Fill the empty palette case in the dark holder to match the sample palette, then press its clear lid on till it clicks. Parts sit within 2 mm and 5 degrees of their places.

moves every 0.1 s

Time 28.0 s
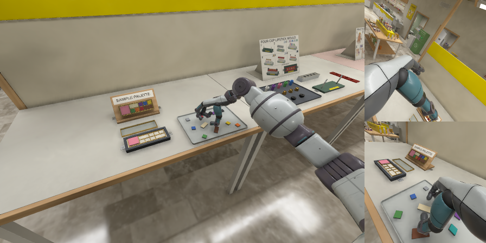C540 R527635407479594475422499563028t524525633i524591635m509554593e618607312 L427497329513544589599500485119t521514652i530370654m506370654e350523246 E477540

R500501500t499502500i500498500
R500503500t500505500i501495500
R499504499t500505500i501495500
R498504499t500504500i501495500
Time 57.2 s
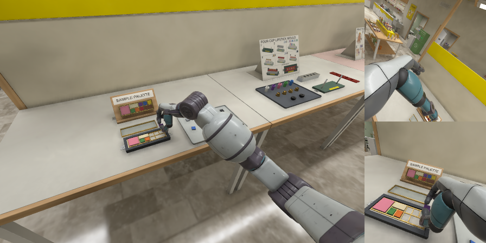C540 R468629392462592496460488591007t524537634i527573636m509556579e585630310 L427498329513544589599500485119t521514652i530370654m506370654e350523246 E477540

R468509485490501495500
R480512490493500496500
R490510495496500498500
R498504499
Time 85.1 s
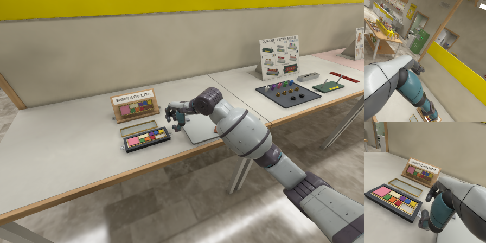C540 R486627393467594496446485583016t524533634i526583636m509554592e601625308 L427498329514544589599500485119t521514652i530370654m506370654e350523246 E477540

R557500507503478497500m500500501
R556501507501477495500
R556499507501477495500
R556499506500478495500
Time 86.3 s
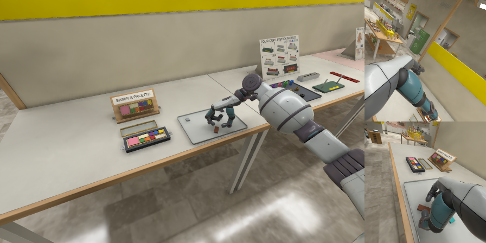C540 R541634398490595470405499530016t524533634i526583636m509554593e622603312 L427498329513544589599500485119t521514652i530370654m506370654e350523246 E477540

hold
R500501500499500500500
R500501500
R500500500500500500500
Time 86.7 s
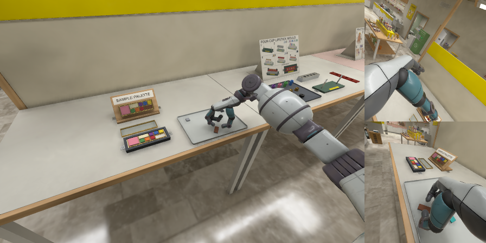C540 R541635399490595469405499530016t524533634i526583636m509554593e621603313 L427498329513544589599500485119t521514652i530370654m506370654e350523246 E477540

hold
R500501500t500502500i500498500
R497507499t500505500i500495500
R495513498i500495500
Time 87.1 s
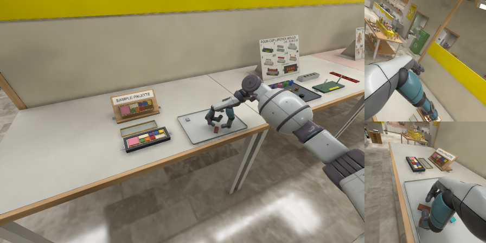C540 R541636399490595470405499530013t524535634i526581636m509554593e621603312 L427498329513544589599500485119t521514652i530370654m506370654e350523246 E477540

R495513497i501495500
R496509498t500502500i501495500
Ri501495500
Rt499502500i500495500
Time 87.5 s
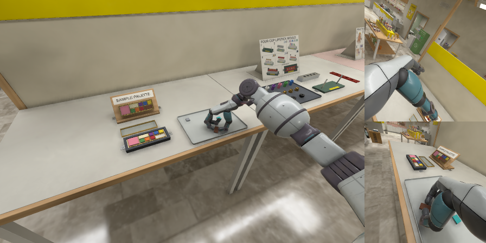C540 R539640398490595470405500530006t524538634i527575636m509554593e621605311 L427498329513544589599500485119t521514652i530370654m506370654e350523246 E477540

Rt500500499i500498500
Rt500501498i500498498
Rt501504498i501497498m500500497
Rt501506498i501495497m500499496
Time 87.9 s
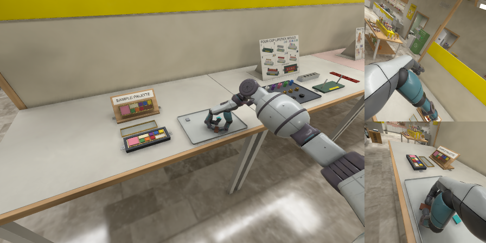C540 R539640398490595470405500530006t524538633i527573635m509554592e621605311 L427498329513544589599500485119t521514652i530370654m506370654e350523246 E477540

Rm500500496
R499495500t501507498i501494498m500500496
R498489500m500500496
R493480498502501500500m500500496
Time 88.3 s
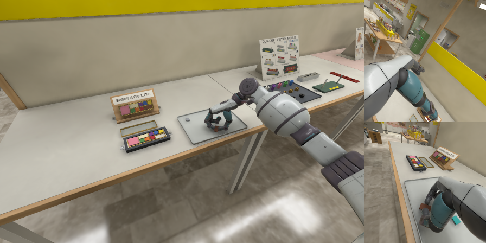C540 R539638398490595470405499530005t524538634i527574636m509554586e621604312 L427498329513544589599500485119t521514652i530370654m506370654e350523246 E477540

R485474496505504501500m500500496
R468477492509510502500
R452486488512516504500m500500496
R442494486509521505500
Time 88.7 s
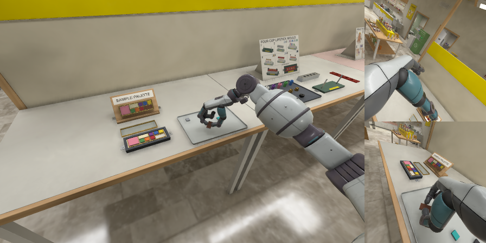C540 R526629395485597483410493542005t524538634i527573636m509554582e623606309 L427498329513544589599500485119t521514652i530370654m506370654e350523246 E477540

R438498487504524506500e487526489
R436500488501525507500m500502498e477531492
R435501487499526507500e468534494
R436500487499526506500e458536496
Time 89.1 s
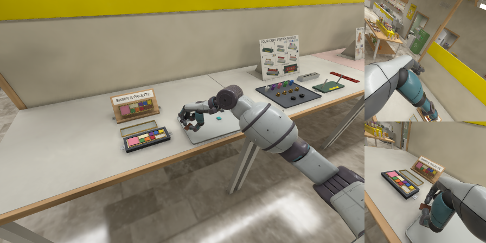C540 R499628390472596492431486571006t524538634i527573636m509556578e614617306 L427498329513544589599500485119t521514652i530370654m506370654e350523246 E477540

R436501487498525505500
R441502489494522502500
R448505492490517499500
R463510495490511496500
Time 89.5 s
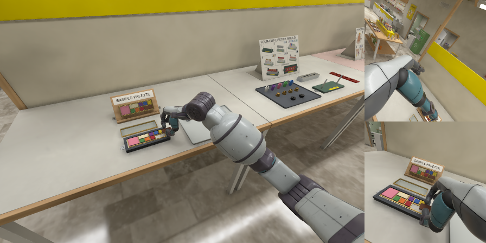C540 R475629385467594493457492590006t524538634i527573636m509556578e592630308 L427498329513544589599500485119t521514652i530370654m506370654e350523246 E477540

R478514497493506495500
R490511499496503497500
hold
R500501500
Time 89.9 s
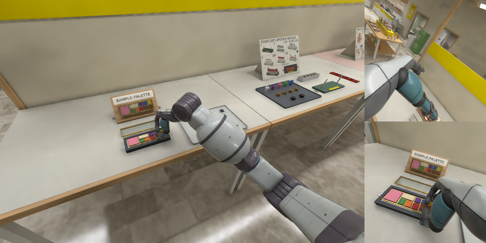C540 R469634384470595487462501592006t524538634i527573636m509556578e583631310 L427498329513544589599500485119t521514652i530370654m506370654e350523246 E477540

hold
R500501500
hold
hold
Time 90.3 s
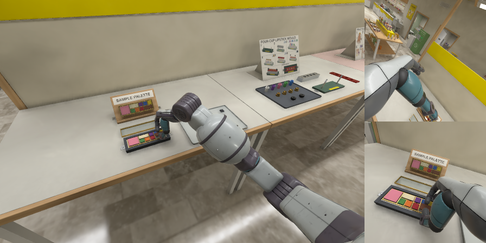C540 R469634384470595487462500592006t524538634i527573636m509556578e584631310 L427498329513544589599500485119t521514652i530370654m506370654e350523246 E477540

R500502500
R500504500501500500500
R500505500
R500504500
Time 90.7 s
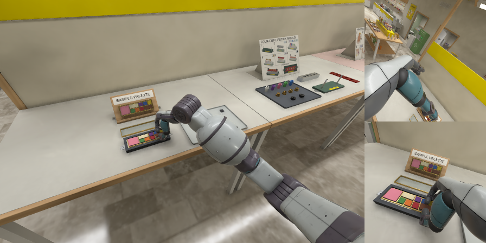C540 R469635384470595488462499592006t524538634i527573636m509556578e584631309 L427498329513544589599500485119t521514652i530370654m506370654e350524246 E477540

R500503500
R500503500
R500503500
R500502500
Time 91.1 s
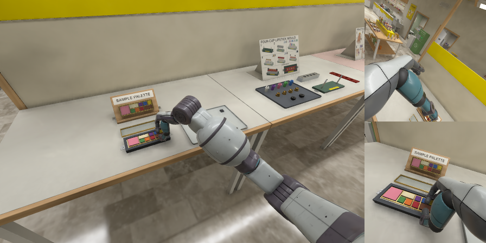C540 R469637384470595488462499592006t524538634i527573636m509556578e584632309 L427498329513544589599500485119t521514652i530370654m506370654e350524246 E477540

R500500500
hold
hold
hold
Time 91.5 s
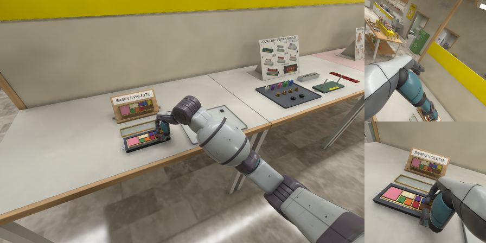C540 R469637384470595488462499592006t524538634i527573636m509556578e584632309 L427498329513544589599500485119t521514652i530370654m506370654e350524246 E477540

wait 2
Rt501506498
R500499500t500503499i500497499
Rt500499500i500501500
R500499500
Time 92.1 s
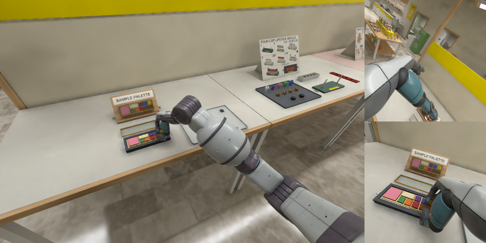C540 R469636384470595488462499592007t524538634i527574636m509556578e584632309 L427498329513544589599500485119t521514652i530370654m506370654e350524246 E477540

R500495500t500499500
R500490500t500497500i499505500m500499504
R502483502501500496500t500495499i499508499m500498509
R504479503503500491500t500492499i499510499m500498509
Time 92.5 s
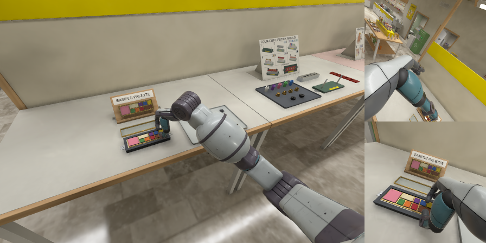C540 R470631385474596490462500592013t524534633i526580635m509554585e583630311 L427498329513544589599500485119t521514652i530370654m506370654e350524246 E477540

R505478505506499486500t500491500i499510500m500500508
R506482505507499483500i499507500m500500506
R506483505506499484500t500498500
R504485503504499487500
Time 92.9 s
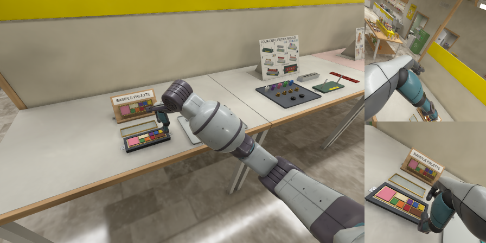C540 R473624387495600499460499592024t524527633i525589635m509554592e580622320 L427498329513544589599500485119t521514652i530370654m506370654e350523246 E477540

R502489502502499492500
R501494501
R500498500500500499500m500500501
hold
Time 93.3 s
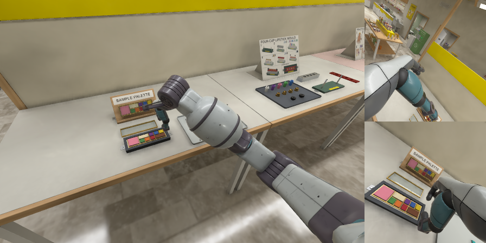C540 R474621387500600500460500592024t524527633i525589635m509554593e578619323 L427498329513544589599500485119t521514652i530370654m506370654e350524246 E477540

hold
R500500500
hold
Rt500498504i499504506m499500505
Rt500487515i500517516m499504524
Rt502471520i502531518m497529550
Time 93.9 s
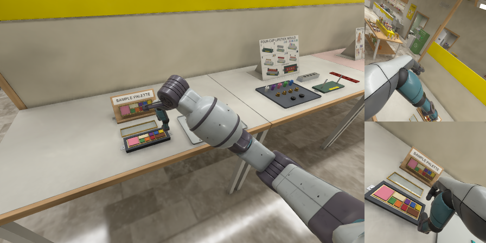C540 R474621387500600500460500592031t524523640i524596644m508554602e578619323 L427498329513544589599500485119t521514652i530370654m506370654e350524246 E477540

Rt499468513i504530510m497558551
Rt498475503i505521501m499568532
Rt497488499
Rt498494499m501522500
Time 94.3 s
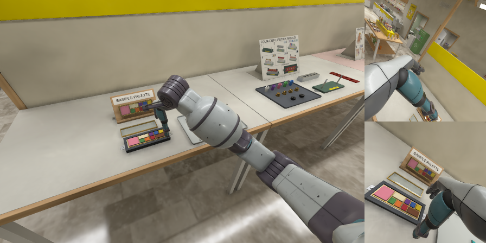C540 R474621387500600500460500592117t523489653i529630653m506623655e578619323 L427498329513544589599500485119t521514652i530370654m506370654e350524246 E477540

Rt499497499
Rm500503500
hold
R500499500t500507501i500496501m500497500
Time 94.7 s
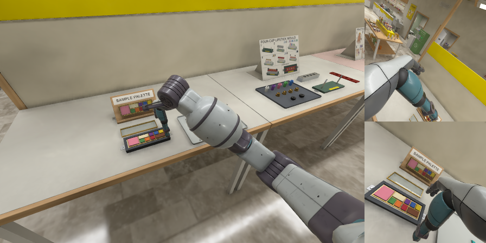C540 R474621387500600500460500592119t522487652i530630653m506630654e578619323 L427498329513544589599500485119t521514652i530370654m506370654e350524246 E477540

R499497500501500500500t500510501i500492501m500493500
R497494501502500501500t500512501i500490501m500490500
R493494502505500503500t500511500i500490500m500489500
R488496503509500505500t500511500i500490500m500489500
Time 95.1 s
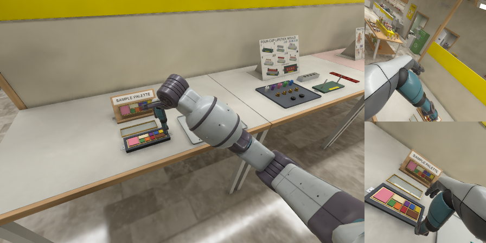C540 R472619388498600503460496592098t522500653i529618655m506620654e578619323 L427498329513544589599500485119t521514652i530370654m506370654e350524246 E477540

R478499507512500506500t499511500i500490500m500490500
R468499512512500507500t500511500i500490500m500490500
R459500516508500506500t500511500i500490500m500490500
R453501519503500503500t500511500i500490500m500489500e461498510
